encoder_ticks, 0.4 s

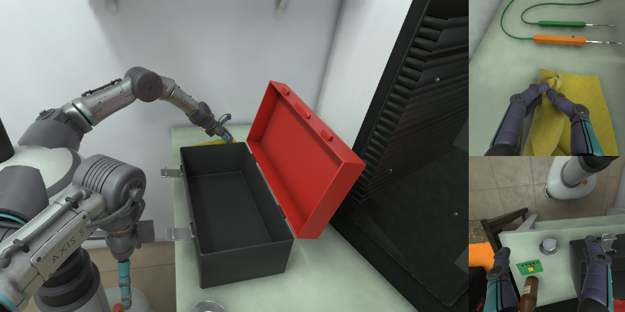R joints 161 62 50 127 -52 -95 -35, 220 -219 221, 0 0 -100, 0 100 0, 83, tips 0 -50 96, 8 49 97, -8 49 97. L joints 116 30 -7 66 53 -8 10, 492 410 48, 66 17 -73, 9 -99 -14, 0, tips 0 5 95, 8 -3 97, -8 -4 96. Torso joints 173. Camera 300 -511 634, 18 80 -57, 98 -18 6
3883,2756,2619,3489,1458,967,1649,83,0,-50,96,8,49,97,-8,49,97,3368,2384,1967,2803,2646,1960,2165,0,0,5,95,8,-3,97,-8,-4,96,173

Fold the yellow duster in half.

3883,2756,2619,3489,1458,967,1649,83,0,-50,96,8,49,97,-8,49,97,3353,2371,1956,2791,2721,1943,2096,0,0,-24,70,8,23,77,-8,19,80,173
